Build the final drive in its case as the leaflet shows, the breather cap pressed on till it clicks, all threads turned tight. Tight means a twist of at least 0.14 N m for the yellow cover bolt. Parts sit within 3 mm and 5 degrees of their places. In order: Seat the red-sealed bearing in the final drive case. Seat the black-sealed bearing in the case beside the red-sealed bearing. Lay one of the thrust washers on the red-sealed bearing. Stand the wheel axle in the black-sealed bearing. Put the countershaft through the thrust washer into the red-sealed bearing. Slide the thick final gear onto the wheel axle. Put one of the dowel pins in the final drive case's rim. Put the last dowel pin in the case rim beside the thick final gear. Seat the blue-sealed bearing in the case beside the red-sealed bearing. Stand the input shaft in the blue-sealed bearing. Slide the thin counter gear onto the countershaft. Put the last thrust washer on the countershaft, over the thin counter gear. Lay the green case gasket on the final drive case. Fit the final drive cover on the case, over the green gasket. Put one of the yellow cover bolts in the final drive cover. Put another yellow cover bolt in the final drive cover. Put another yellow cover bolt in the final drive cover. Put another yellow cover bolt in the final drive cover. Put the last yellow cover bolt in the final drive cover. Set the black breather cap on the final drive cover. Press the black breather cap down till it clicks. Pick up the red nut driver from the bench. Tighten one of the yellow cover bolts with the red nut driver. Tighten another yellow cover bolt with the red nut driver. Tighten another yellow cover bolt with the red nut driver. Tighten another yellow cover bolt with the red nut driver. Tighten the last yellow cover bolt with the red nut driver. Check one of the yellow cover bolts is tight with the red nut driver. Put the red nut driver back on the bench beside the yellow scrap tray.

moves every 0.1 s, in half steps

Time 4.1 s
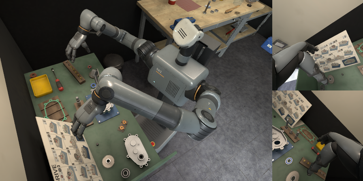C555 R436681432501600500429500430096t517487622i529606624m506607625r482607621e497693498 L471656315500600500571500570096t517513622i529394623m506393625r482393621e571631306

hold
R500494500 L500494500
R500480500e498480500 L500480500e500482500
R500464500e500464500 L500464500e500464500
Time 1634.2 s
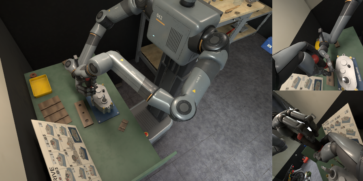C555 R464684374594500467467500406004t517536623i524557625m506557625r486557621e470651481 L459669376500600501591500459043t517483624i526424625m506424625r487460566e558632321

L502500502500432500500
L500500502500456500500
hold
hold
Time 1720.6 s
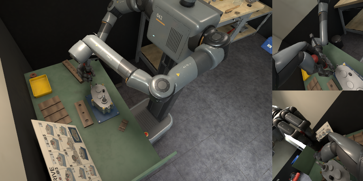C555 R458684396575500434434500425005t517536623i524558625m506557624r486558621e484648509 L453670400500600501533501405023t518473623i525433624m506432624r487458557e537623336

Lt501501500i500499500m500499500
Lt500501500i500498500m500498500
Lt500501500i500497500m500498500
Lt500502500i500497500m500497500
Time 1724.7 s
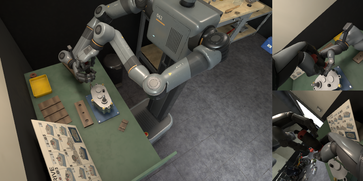C555 R459684399599500488488501401005t517536623i524558625m506557624r486558621e467646485 L453670400500600500584500554036t517480623i526427625m506427625r487460567e535634346

L500498498500504500500t500497500i500503500m500503500
L500498500t501495500i500502500m500502499r500500499
L500500502500508500500t501489498i500504499m500504498r500500497
L500500502500534500500t502483496i499508498m500508497
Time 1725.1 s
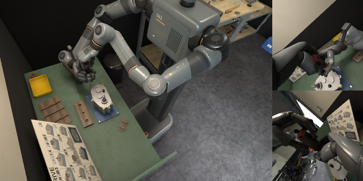C555 R459684399599500488488501401005t517536623i524558625m506557624r486558621e467646485 L453670400500600500588500548027t517474623i526430625m506431624r487460565e536634345

L500498500500560500500t501485496r500500497e524486452
L502498496500574500500t500485496i499510498m500508498r500500497
L502498496502580500500r500500497
L502498500502576500500t500485496i499509498r500500497
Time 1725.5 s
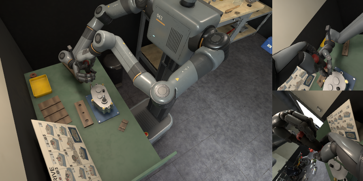C555 R459684399599500487487501401005t517536624i524558625m506557624r486558621e467646485 L454669400500600500600500495020t518470622i525433624m506434624r487460561e541631335

L500502502502566500500t500487496i499508498m500507497r500500497
L500502502502540500500e507484483
L498502500t500487497r500499497
Lt500490498i500504499m500507498
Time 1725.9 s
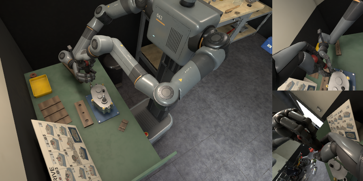C555 R459684399599500487487501401005t517536623i524558625m506557624r486558621e467646485 L453669400500600500596500471018t518469622i525436624m506433624r487459558e543628331

Lt500489497i500505499m500508498
L502502498500500500500t500494499i500503500m500505499
Lt500497500i500501500m500502500
Lt500500499i500500499m500500499r500500501
Lt500500499i500499499m500499499
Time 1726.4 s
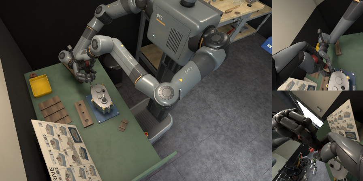C555 R459684399599500487487501401005t517536623i524558625m506557624r486558621e467646485 L454669400500600500596500471022t518471623i525435624m506431625r487459557e543628331

Lt500500499i500498500m500499499
Lt500501500i500497500m500498500
Lt500505500i501493501m500495500r500501501
Lt499509501i501490501m500493500r500501505
